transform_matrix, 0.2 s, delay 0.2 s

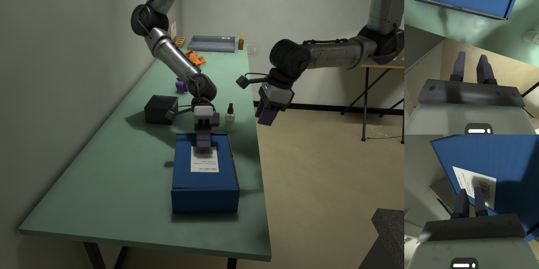R 311 -12 913, 52 50 -69, -50 -48 -72, 14. L 179 97 992, 15 -16 -97, -72 -70 1, 26. Base. Camera 766 390 1355, -62 -55 -56, -67 74 1
right matrix: 0.695 -0.497 0.520 0.311 -0.719 -0.484 0.498 -0.012 0.005 -0.720 -0.694 0.913; gripper: 0.014
left matrix: 0.680 -0.718 0.152 0.179 -0.699 -0.696 -0.164 0.097 0.223 0.005 -0.975 0.992; gripper: 0.026
base: 0.000 0.000 0.000

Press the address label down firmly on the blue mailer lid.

right matrix: 0.695 -0.497 0.520 0.330 -0.719 -0.483 0.499 0.006 0.003 -0.721 -0.693 0.902
left matrix: 0.679 -0.718 0.152 0.180 -0.699 -0.696 -0.163 0.098 0.223 0.004 -0.975 0.993
